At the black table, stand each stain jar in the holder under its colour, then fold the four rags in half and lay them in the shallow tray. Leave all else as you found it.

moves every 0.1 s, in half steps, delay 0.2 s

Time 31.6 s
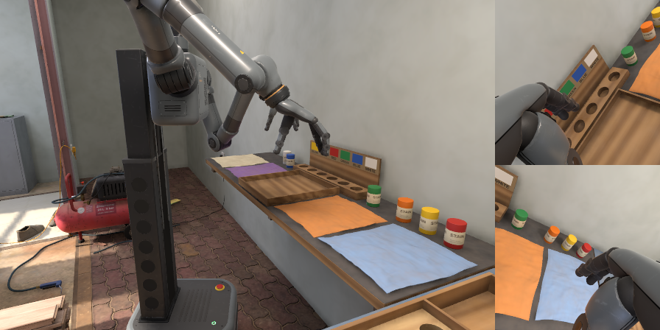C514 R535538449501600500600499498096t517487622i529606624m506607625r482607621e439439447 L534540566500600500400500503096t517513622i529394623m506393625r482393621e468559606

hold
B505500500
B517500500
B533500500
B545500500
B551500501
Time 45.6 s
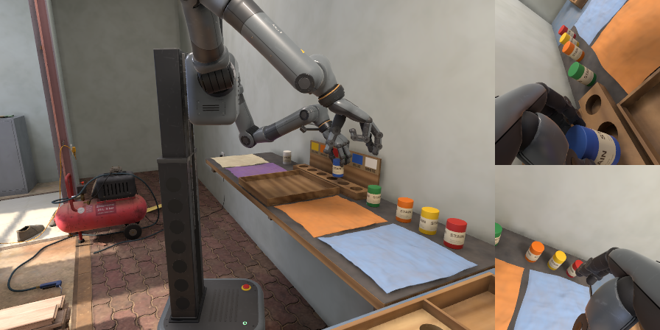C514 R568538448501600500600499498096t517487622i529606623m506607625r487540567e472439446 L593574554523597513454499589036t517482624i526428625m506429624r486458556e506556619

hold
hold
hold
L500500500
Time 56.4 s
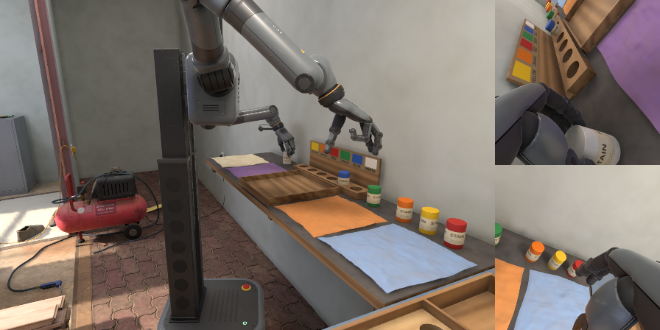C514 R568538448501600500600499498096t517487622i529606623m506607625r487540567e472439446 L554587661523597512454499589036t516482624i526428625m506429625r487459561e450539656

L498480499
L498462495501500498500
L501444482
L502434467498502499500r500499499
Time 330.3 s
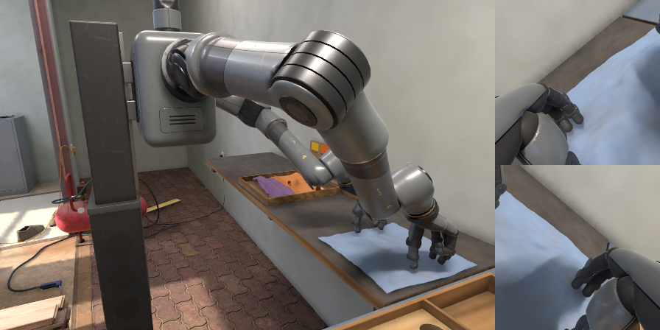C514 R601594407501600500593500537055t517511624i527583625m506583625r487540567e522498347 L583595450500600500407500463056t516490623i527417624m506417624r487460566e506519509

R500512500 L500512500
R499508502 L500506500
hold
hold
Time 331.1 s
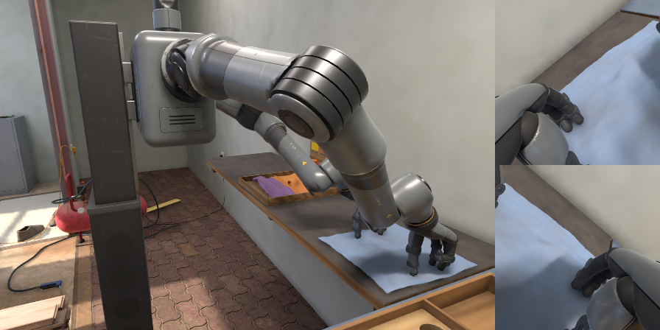C514 R602598407501600500593499537052t517512624i527580625m506582625r487540567e522501348 L584599450500600500407500463051t517487623i527420625m506418624r487460566e505521508

Ri500497500m500494500 Lt501485497i500506499m500508498r500500498
Rt500501499m500499499 Lt503473492i499513497m500514496r500500497
Rt501513497i499493499m500492498r500500498 Lt504467489i499518496m500518495
Rt502525493i499487497m500486496r500500497 Lt503476491i499515496m500514496r500500497
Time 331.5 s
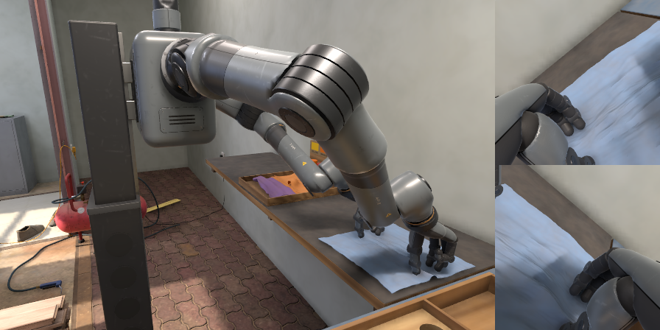C514 R601598407501600500593499537036t516520624i526571625m506574625r487540567e522501348 L584599450500600500407500463030t517474623i526429624m506426624r487460565e505521507

Rt503530491i499485496m500485495 Lt498520506i501491502m500494503r500500503
Rt502518494i499489497m500490497r500500497 Li501489503
Rt499485504i501508502m500507503r500500499
Rt498478506i501513503m500512504r500500503
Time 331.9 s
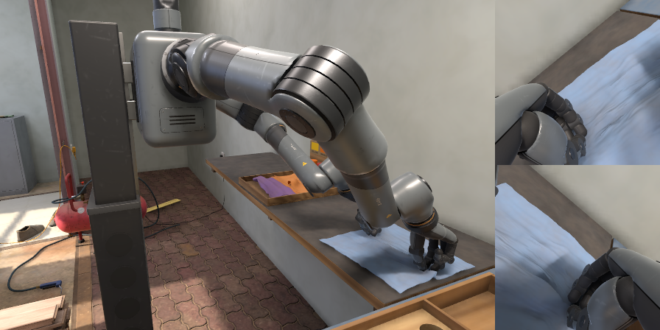C514 R601598407500600500593500537000t519544617i525558622m506559621r487540564e522501348 L584600450500600500407500463006t518459619i525437623m506437622r487460564e505521507

Rt498480506 L500500500i500497501m500497501
Li500497501
Ri500504501 Li500497501m500497501
hold
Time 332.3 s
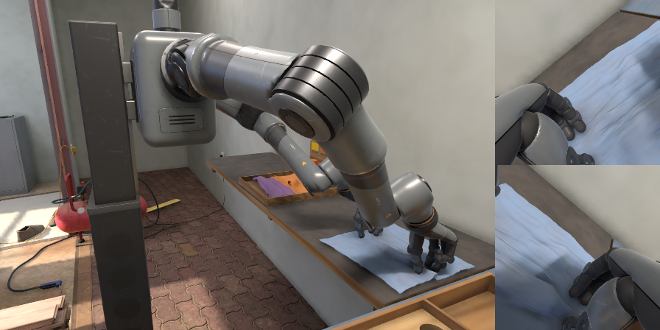C514 R601598407501600500593500537026t517526623i525568624m506569624r487540566e522501348 L583599450500600500407500463029t517476624i526431625m506431624r487460567e505521507

Rt500501500 Lt500499500i500499500m500499501
Rt500506500i500495500m500496500 Lt500494500i499506500m500504500
L502504501m500505500
Ri499494500 Li499506500m500505500
Rt500505500i499494500m500496501 Lt500496500i499507499m500505500
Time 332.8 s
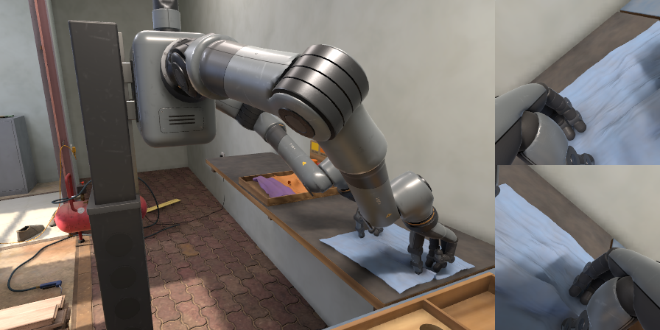C514 R601598407501600500593499537025t516527624i526569625m506569624r487540567e522501348 L584599450500600500407500463026t517474624i525432625m506431625r487460567e505521507

Rt500505500i499494500m500496501 Lt500496500i499508499m500505500
Rt500505500i499493499m500496500 Lt500496500i499508499m500505500
Rt500505500i499492499m500494500 Lt500496500i499506500m500503500
Rt500505500i499492499m500494500 Lt500495500i500505500m500501499
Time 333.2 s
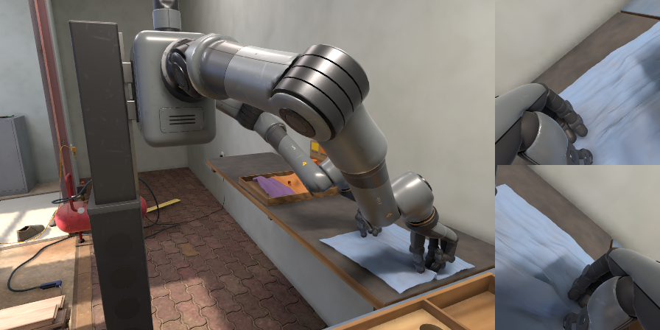C514 R602598407501600500593499537015t516532624i525564626m506564625r487540567e522501348 L584599450500600500407500463015t517469624i525439625m506436625r487460567e505521507

Rt500506500i499494500m500495500 Li500505500
Rt501506500i499494500m500494500 Lt500495500i499506500
Rt501507500i499495500m500494500 Lt500495500i499506500
Rt500508499i499493500m500494500 Lt500495500i499508499
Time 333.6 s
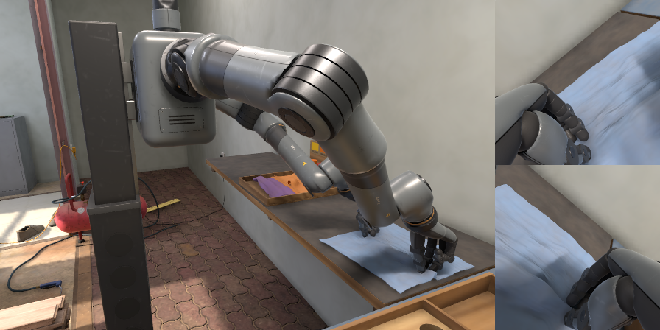C514 R601598407500600500593500537004t516536625i524556625m506557625r487540567e522501348 L584599450500600500407500463007t517464624i524444625m506437624r487460567e505521507

Rt500504498i499493498m500494499 Lt500495500m500499500
Rt500507498i500495499m500497499 Lt500495500
Rt502515496i499493498m500494497r500500499 Lt500494500
Rt503524492i499491496m500492495r500500497 Lt501494498i500504499m500502500
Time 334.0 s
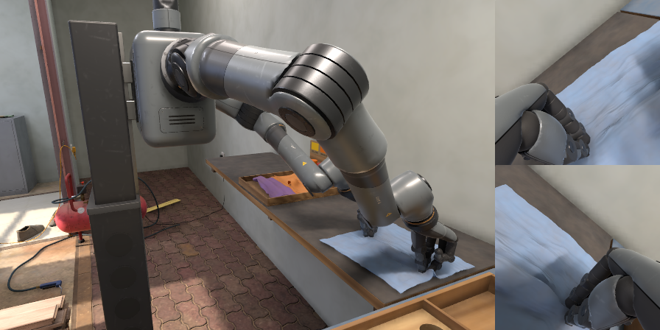C514 R601598407501600500593500537000t516537625i524552625m506552626r487540567e522501348 L584599450500600500407500463000t516459624i524449625m506437624r487460567e505521507

Rt503528490i499488495m500490494 Lt502487495i499509497m500507498r500500498
Rr500500497 L499502502t503480491i499514495m500510497r500500497
R500496500r500500497 L501496503t503479491m500509497
R500488500r500500497 L502486501m500505498r500500497
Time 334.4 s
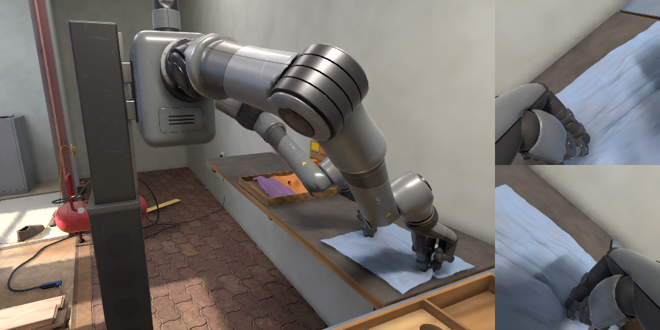C514 R601598407501600500593499537000t516544624i524551625m506551625r487540564e522501348 L583599450500600500407500463000t516457624i524449625m506440623r487460566e505521507

R500482500r500500497 L501480498i499513495r500500497
R500480500r500500497 L500480500
R500480500 L500480500r500500497e507484508
R500480500r500501497 L500482500t505483492i499510495r500500497e510480508
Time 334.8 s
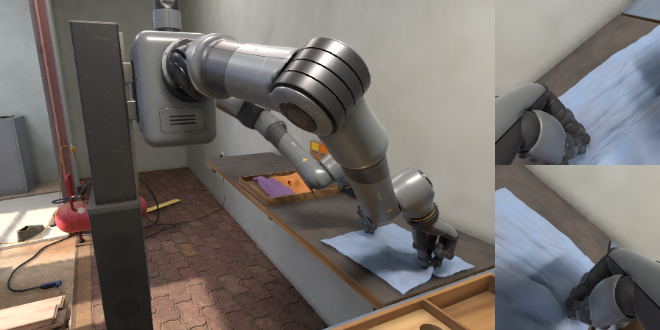C514 R601595407500600500593500537000t516544623i524552625m506551625r487540561e522499347 L583596450500600500407500463000t514455623i524449625m506444622r487460562e506520509

R500482500 L498482499i499510495e510478508
R500484500 L500484500i499510495r500499498e508480507
R499490502r500501499 L500490500t504486495i499507497m500501500r500499497
Lt503495498i500502499m500497502
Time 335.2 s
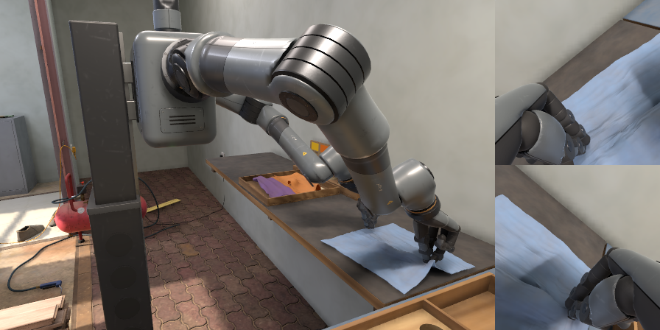C514 R601591407501600500593500537000t516544623i524552625m506551625r487541557e522496347 L583592450500600500407500463000t514455623i524450625m506445622r487460559e507516510

Rr500502499 Lt502499499i500499500m500495502r500499498
Lr500499501
Rt503519492i499489496 Lt502498499i500498500r500500502
Rt502508496i500498499m500499498r500499503 Lt501505500i501491501m500495500r500501504
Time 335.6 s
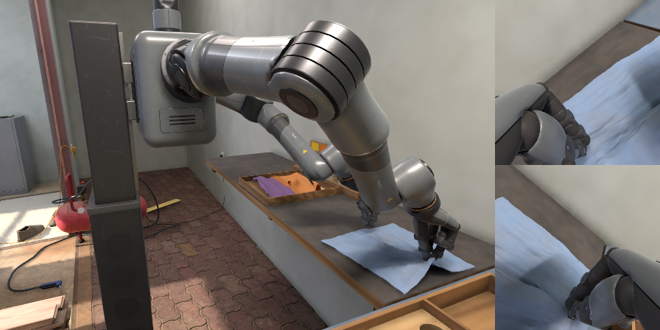C514 R601590407500600500593500537000t516544623i524552625m506551625r486543556e522495346 L583592450500600500407500463000t514458623i524450625m506441624r487458556e508515511

R498500499t501489500i501511500m500513500r500499505 Lt501518501i502480502m500488501r500502506
Rt501479500i502518500m500519500r500498509 Lt501524500i503473501m500484501r500502507
Rt501479501m500518500r500499506 Lt501521500i502479500r500500506
Rt500483500i501513499m500512500r500499505 Li501485499r500500504
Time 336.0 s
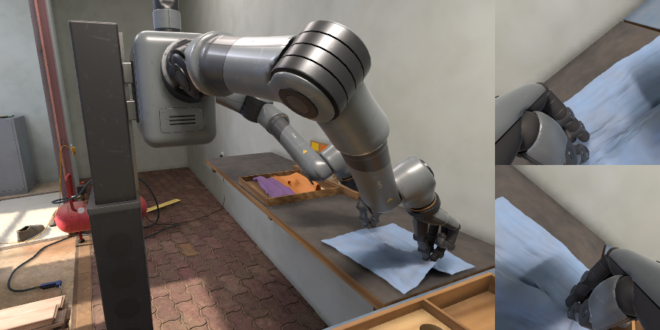C514 R601590407501600500593500537000t516541623i524556625m506557624r487542560e521495346 L583592450500600500407500463015t515468624i525440627m506433624r487460561e508515511

Rr500499503 Li501495499
Rt500496500
Lt501500500
Li500501499
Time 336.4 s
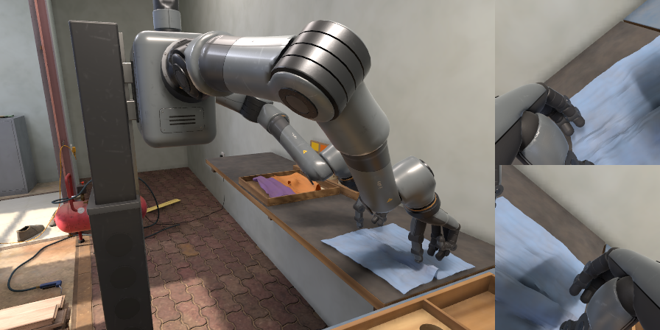C514 R601590407501600500593500537034t517521623i526572624m506573624r487540566e521495346 L583592450500600500407500463045t516484623i526422626m506423625r487460566e508515511

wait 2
R498498499
hold
R497500501
hold
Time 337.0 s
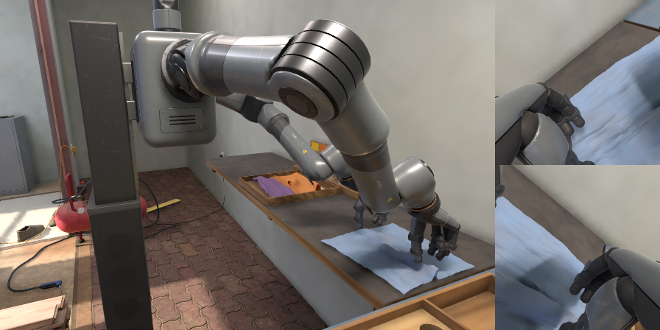C514 R601590407501600500593500537036t517520624i526573624m506573624r487540567e521495346 L583592450500600500407500463044t517484623i526423624m506423625r487460566e508515511

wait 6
R498502499
R498508499
R498512499
R498516499
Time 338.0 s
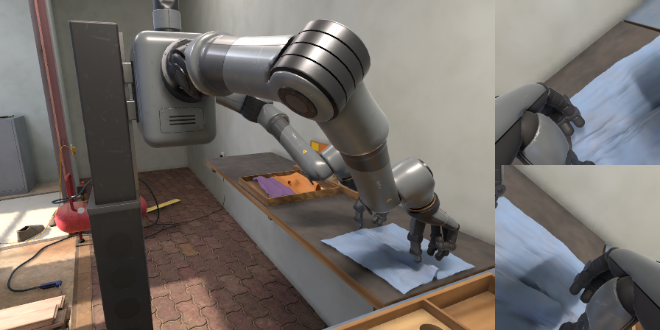C514 R601591407501600500593500537036t517520624i526573624m506573624r487540567e521495346 L583592450500600500407500463044t517484623i526423624m506423625r487460566e508515511

R500518500
R500516500
R498516499
R498516499
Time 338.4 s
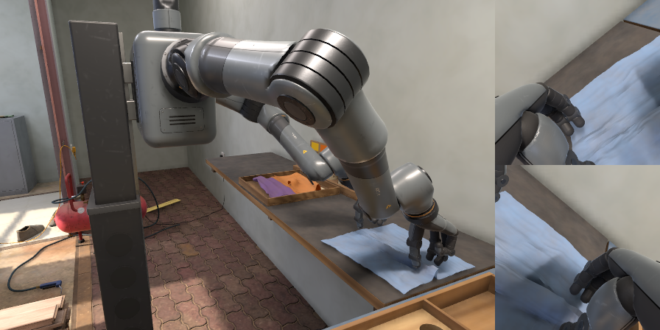C514 R600594407500600500593500537036t517520624i526573624m506573624r487540567e521498347 L583592450500600500407500463044t517484623i526423624m506423625r487460566e508515511

R498512499
R500508500
hold
hold
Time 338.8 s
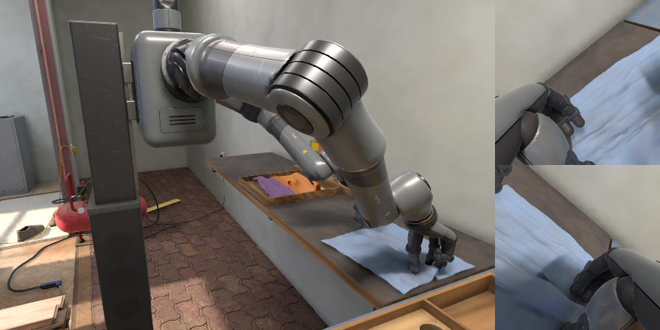C514 R600597406500600500593500537036t517520624i526573624m506573624r487540567e521500347 L583592450500600500407500463044t517484623i526423624m506423625r487460566e508515511

hold
Rt500506500i500496500m500496500
hold
Rt500506500m500496500
Rt500505500i500496500m500496500
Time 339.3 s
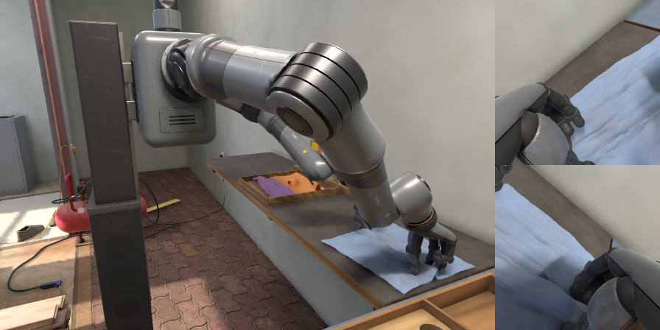C514 R600598407500600500593500537032t517523624i526571624m506571624r487540567e521501347 L583592450500600500407500463044t517484623i526423624m506423625r487460566e508515511

Rt500504500i500496500m500496500
Rt500504500m500496500
Rt500504500i500496500m500496500
Rt500505500i500496500m500496500
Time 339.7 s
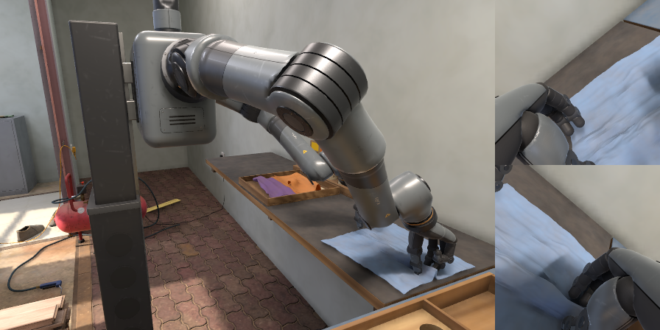C514 R600598407500600500593500537021t517529624i525566624m506566624r487540567e521501347 L583592450500600500407500463044t517484623i526423624m506423625r487460566e508515511

Rt500505500m500496500
Rt500505500i500496500m500496500
Rt500505500i500496500m500496500
Rt500505500i500496500m500496500
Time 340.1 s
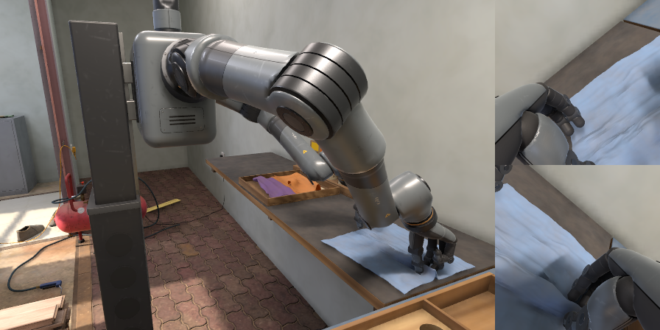C514 R600598407501600500593500537011t517534624i525562624m506561624r487540567e521501347 L583592450500600500407500463044t517484623i526423624m506423625r487460566e508515511

Rt500505500i500496500m500495500
Rt500505499i500496500m500495500
Rt500506499i500496500m500495500
Rt500506500i500495500m500495500
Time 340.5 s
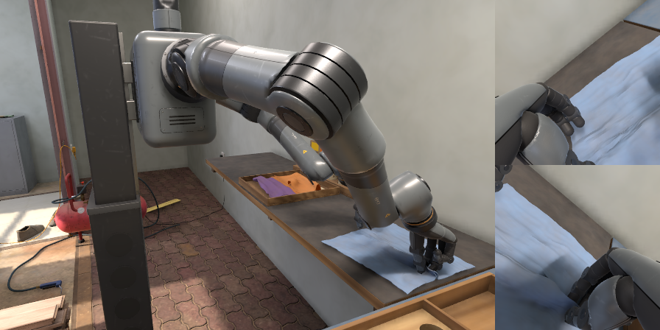C514 R600598407501600500593500537002t517539624i524557624m506557625r487540567e521501347 L583592450500600500407500463044t517484623i526423624m506423625r487460566e508515511

Ri499494500m500494500
Rt500501499i499493499m500493499
Ri499491498m500493498
Rt501514496i499493497m500494496r500500499
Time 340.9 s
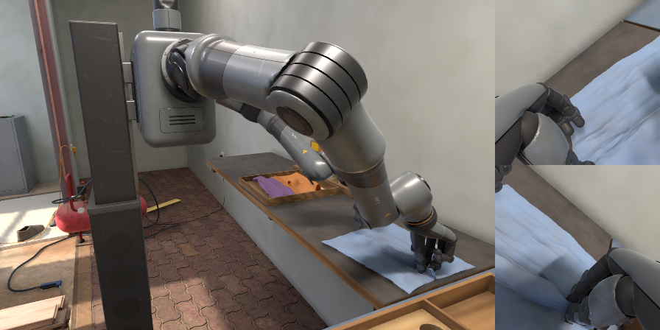C514 R600597407501600500593499537000t517539625i524556626m506554626r487540567e521500347 L583592450500600500407500463044t517484623i526423624m506423625r487460566e508515511

Rt502523493i499491496m500492495r500500497
Rt503530490i499489495m500490494
Ri499488495r500500497
Rr500500497
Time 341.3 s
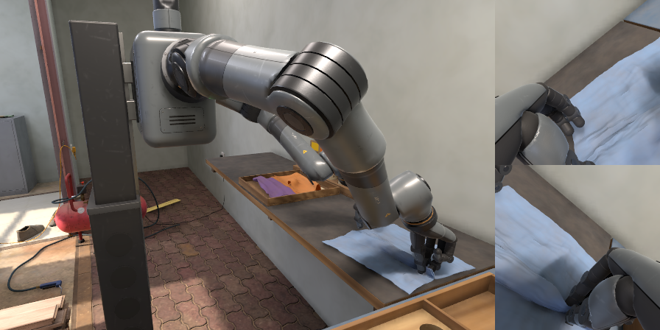C514 R600597407501600500593500537000t515539625i524554625m506553626r487540565e521501347 L583592450500600500407500463044t517484623i526423624m506423625r487460566e508515511

Rr500500497
Rr500500497
Rr500500497
hold
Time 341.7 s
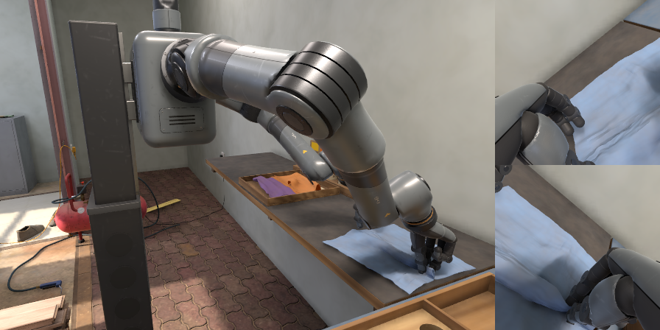C514 R600597407501600500593500537000t515540625i524554625m506553626r487540562e521500347 L583592450500600500407500463044t517484623i526423624m506423625r487460566e508515511

Rr500501497
hold
hold
Rr500501499
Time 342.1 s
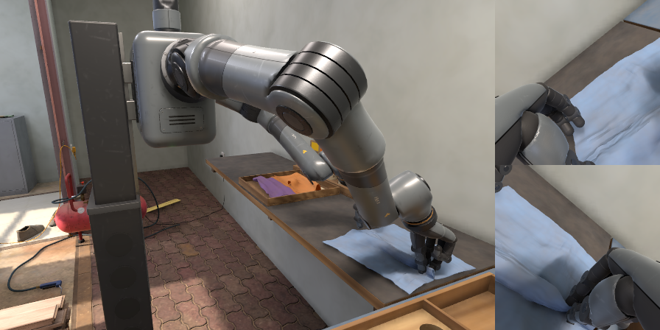C514 R600597407501600500593500537000t515540625i524554625m506553626r487541558e521500347 L583592450500600500407500463044t517484623i526423624m506423625r487460566e508515511

hold
Rr500501499
Rr500501499
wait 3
R500494500 L501496498
R500486500500498500500 L501492498498502499500
R502476501500496500500 L500486496498504499500
R500468500 L498484495498504499500
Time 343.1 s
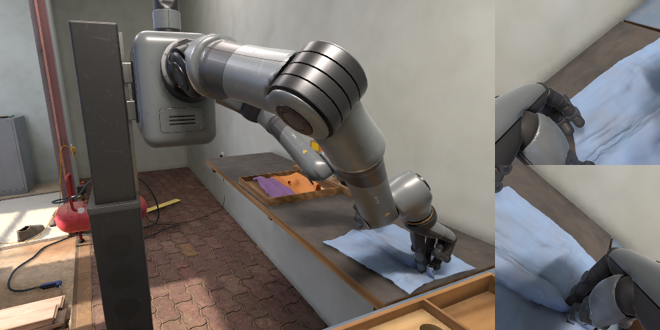C514 R600597407500600500593500537000t515540625i524554625m506553626r486543556e521500347 L583591450500600500407500463044t517484623i526423624m506423625r487460566e508515511

R500464500502496501500 L498482495498504499500
R500464500502496501500 L498484495498504499500
R499466502499496502500 L501486494496504498500
R500466500499496502500 L501486494496506498500
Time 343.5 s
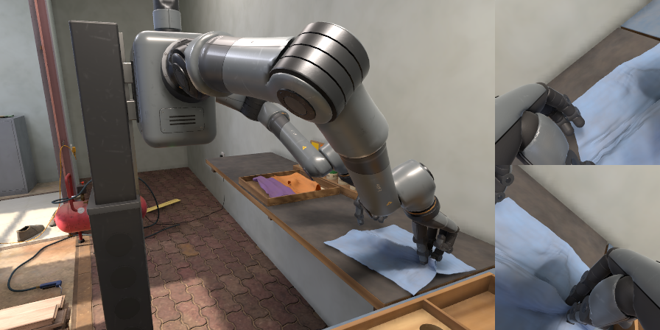C514 R600591407500600500592500539000t515540625i524554625m506553626r486543556e521495346 L583588449500600498406500465044t517484623i526423624m506423625r487460566e508513512

R502464501500496500500 L498486495
R499464502500496500500 L498486495496504500500
R497466501500496500500 L498488495496504500500
R499466502500496500500 L500490496496504498500
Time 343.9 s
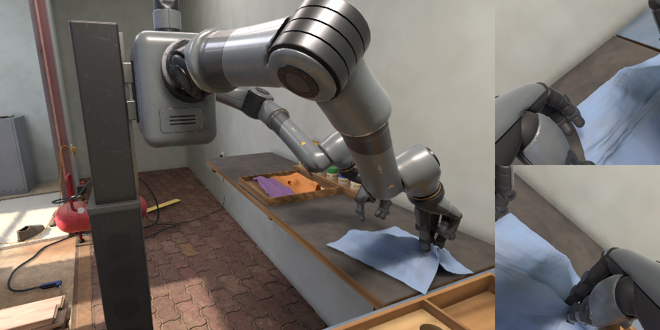C514 R601583407500600500591500542000t515540625i524554625m506553626r486543556e520488345 L583585447501600497405500468044t517484623i526423624m506423625r487460566e509512514

R499466502500496500500 L500490496496504498500
R498464504500494500500 L498490495496504500500
R499464502 L499490493496504500500
R499466502500496500500 L500490496496504498500
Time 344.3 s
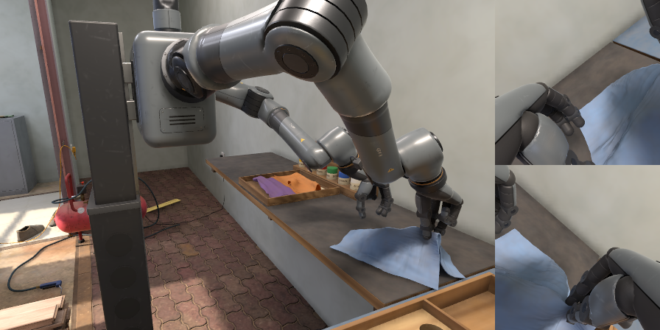C514 R600576407500600500589500545000t515540625i524554625m506553626r486543556e519483345 L583583446502600493404500472044t517484623i526423624m506423625r487460566e509512516

R499476502 L499492497496504498500
R499484502500498500500 L499496497
hold
hold
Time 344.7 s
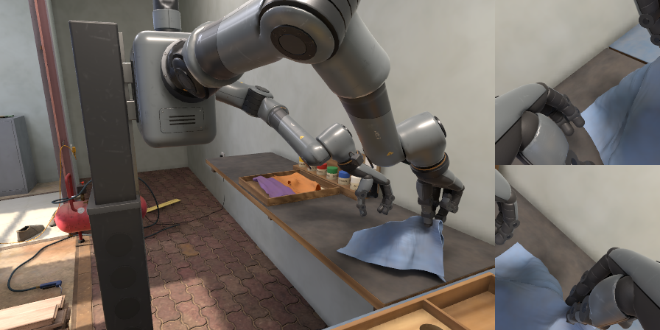C514 R600569407500600500588500547000t515540625i524554625m506553626r486543556e518478345 L583581445503600490403500474044t517484623i526423624m506423625r487460566e509511518

hold
R502498501
R505494503
R511488506
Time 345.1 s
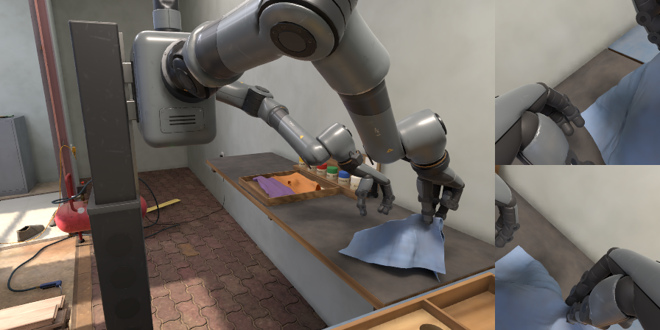C514 R600568408500600500588500548000t515540625i524554625m506553626r486543556e517477344 L583581445502599490403500475044t517484623i526423624m506423625r487460566e509511518

R512486507
R514486508
R514486508
R514486508
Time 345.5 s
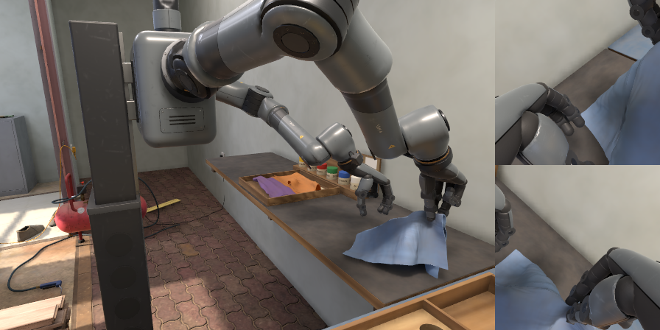C514 R602566408500600500588500548000t515540625i524554625m506553626r486543556e518478345 L583581445502599490403500475044t517484623i526423624m506423625r487460566e509511518

R511486508
R509490505
R507494504
R504496502
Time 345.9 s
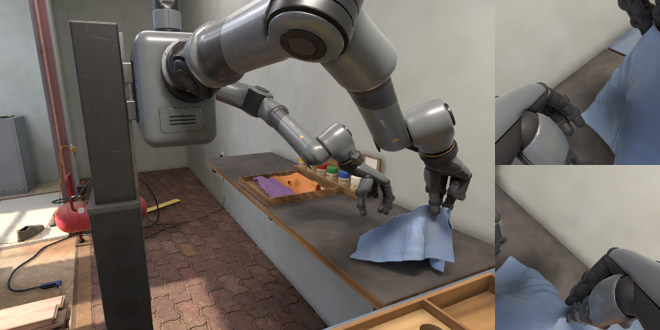C514 R605563410500600500588500548000t515540625i524554625m506553626r486543556e520478346 L583581445502599490403500475044t517484623i526423624m506423625r487460566e509511518

hold
hold
hold
hold
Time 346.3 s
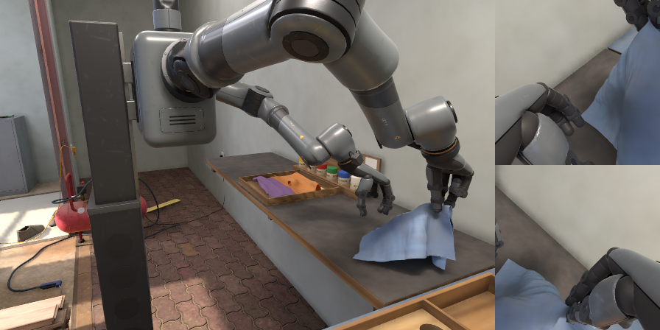C514 R606562410500600500588500548000t515540625i524554625m506553626r486543556e520478346 L583581445502599490403500475044t517484623i526423624m506423625r487460566e509511518

hold
hold
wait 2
L501502498495498502500t500504500i500496500m500496500e501496503
L504504497486494504500t500509500i501491500m500491499
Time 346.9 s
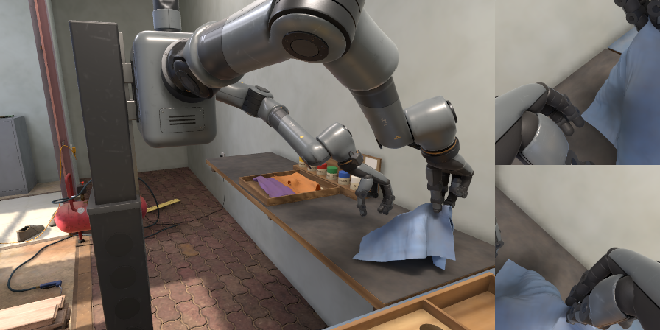C514 R606562410500600500588500548000t515540625i524554625m506553626r486543556e520478346 L583581445502599490403500475044t517484623i526423624m506423625r487460566e509511518

L506504494481490506500
L507506492477488508500m500494500
L507508492474486511500
L507508492474486511500
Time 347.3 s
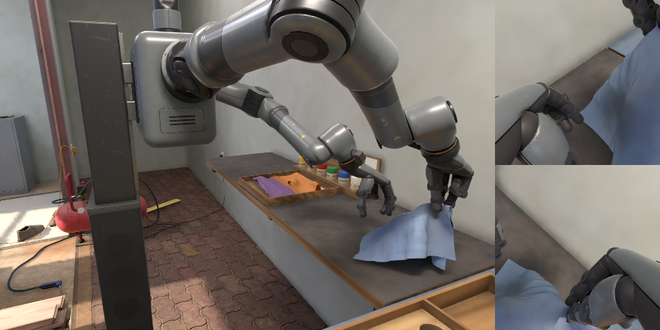C514 R606562410500600500588500548000t515540625i524554625m506553626r486543556e520478346 L584581443500598482404495471058t516490623i527416625m506416624r487460566e508512518

L507508492475486509500
L507508492475486509500
L507508492475486509500
L505510491476488510500
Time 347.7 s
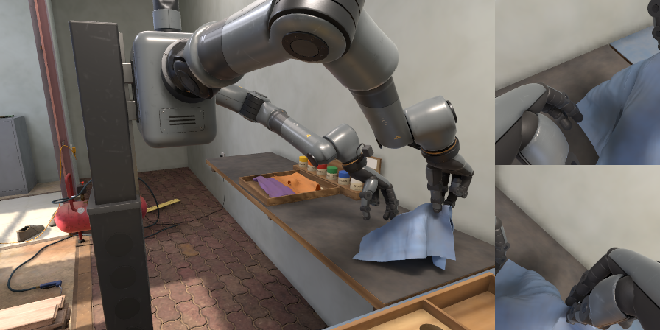C514 R606562410500600500588500548000t515540625i524554625m506553626r486543556e520478346 L585583441496593463409481463062t516492623i527414624m506414625r487460566e507516519

L504508493482490508500
L502504496488494505500
hold
hold
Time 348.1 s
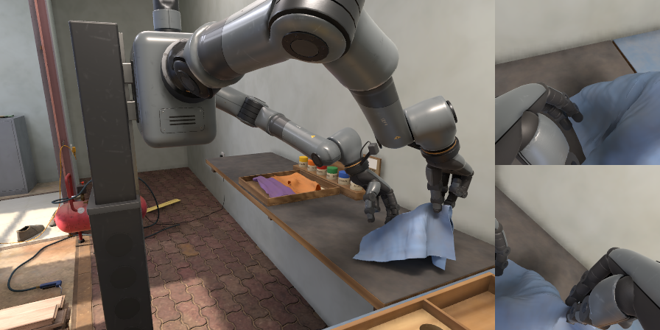C514 R606562410500600500588500548000t515540625i524554625m506553626r486543556e520478346 L586585438494585447414468459062t516492623i527414624m506414625r487460566e505520518

hold
L502502496t500504500i500496500m500496500
L501504494t500510500i501490500m500490500
L500506491t501514501i501487501m500485500
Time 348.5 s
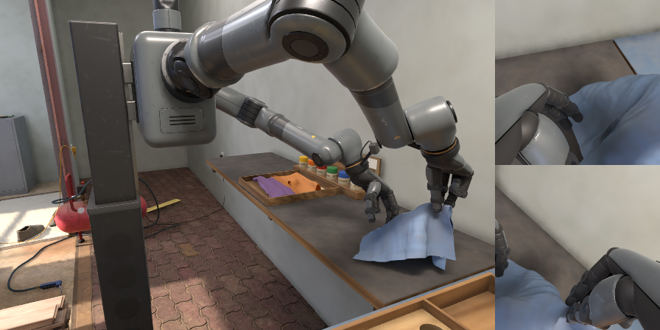C514 R606562410500600500588500548000t515540625i524554625m506553626r486543556e520478346 L586585438493583445415466459062t516493623i527414624m506414625r487460566e505520518

L501508489t500513500i501487500m500487500
L502510488
L502510488t500503499
L501512489500498500500
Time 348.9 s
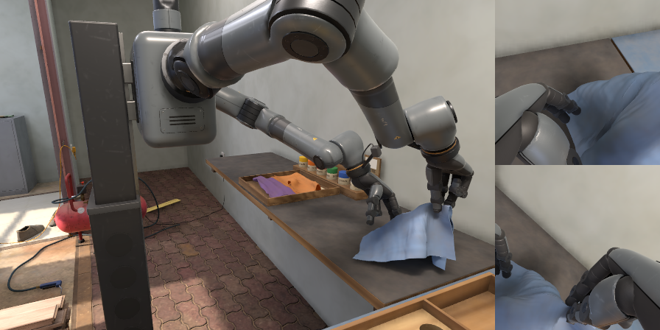C514 R606562410500600500588500548000t515540625i524554625m506553626r486543556e520478346 L587586436493583445415466459092t517508623i529399625m506399625r487460566e505521516

L500512491e500498487
L501512494e501494489
L502512492e504492489
L501514494e504494489
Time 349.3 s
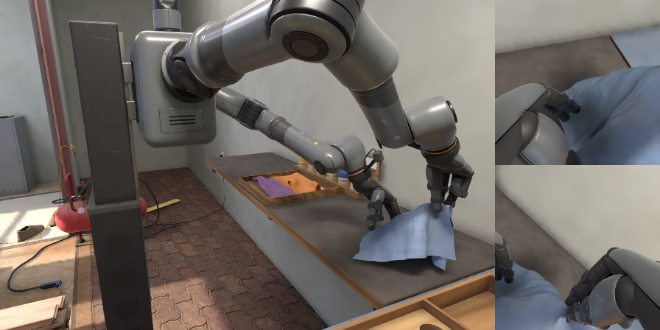C514 R606562410500600500588500548000t515540625i524554625m506553626r486543556e520478346 L587589434494583445415466459095t517509623i529397625m506397625r487460566e505521512

L501512494e503494490
L500510496e502492492
L499506497e503492495
Le503494499
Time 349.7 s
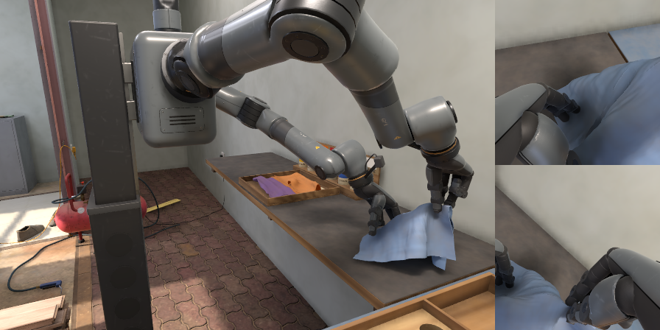C514 R606562410500600500588500548000t515540625i524554625m506553626r486543556e520478346 L588592432494583445415466459095t517509623i529397625m506397625r487460566e506520510

hold
hold
hold
hold
L498502499
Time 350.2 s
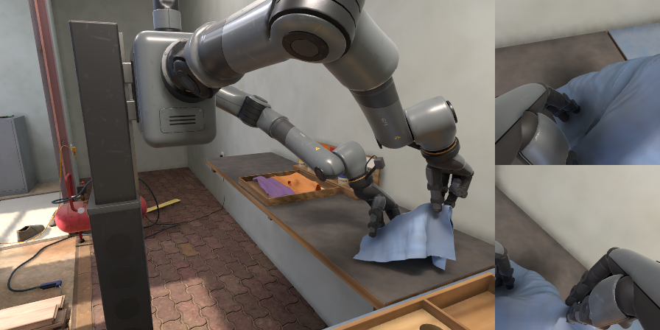C514 R606562410500600500588500548000t515540625i524554625m506553626r486543556e520478346 L588593432494583445415467459095t517509623i529397625m506397625r487460566e506519509

L496506498e503494499
Le503492499
hold
hold
hold
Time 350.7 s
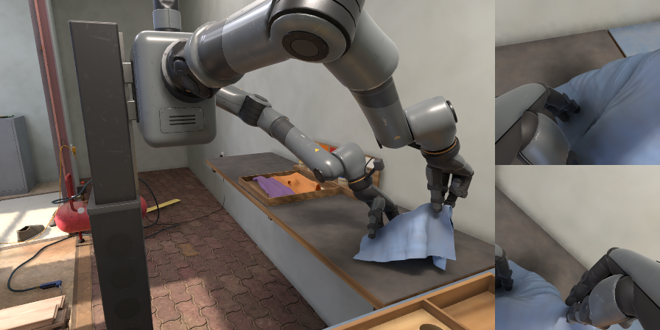C514 R606562410500600500588500548000t515540625i524554625m506553626r486543556e520478346 L587593432494583445415467459095t517509623i529397625m506397625r487460566e507518509

hold
hold
hold
hold
